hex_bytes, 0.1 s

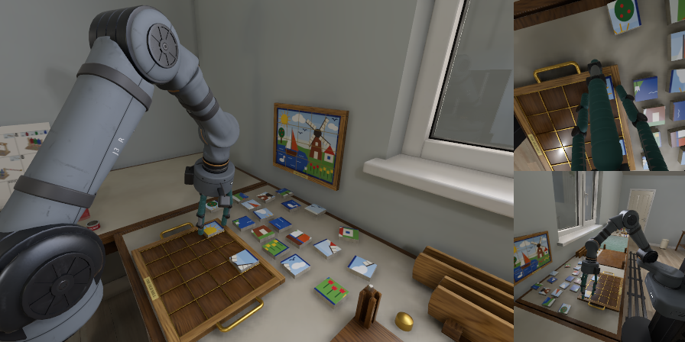R -142 395 604, -19 95 24, 39 -15 91, 70. Base. Camera 431, 0 37 93, 100 1 0

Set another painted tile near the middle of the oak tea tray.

81B8407BA80080080073B800800800
